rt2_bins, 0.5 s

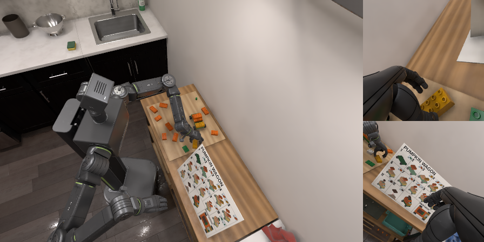R 360 -339 1152, 0 0 -100, 91 42 0, 81, tips 13 -10 103, 18 89 104, 3 90 105, -11 90 102, -24 88 86. L 541 132 871, 3 0 -100, -100 -1 -3, 44, tips 12 -11 105, 20 -68 106, 5 -67 105, -8 -34 55, -18 -33 50. Base. Camera 480 -496 2068, -4 55 -83, 99 10 2

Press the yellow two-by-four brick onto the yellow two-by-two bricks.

0 128 128 128 128 128 128 0 128 128 128 128 128 128 128 128 128 128 128 128 128 128 128 128 128 114 128 128 128 165 128 121 128 128 135 128 128 135 128 128 128 128 128 128 128 128 128 128
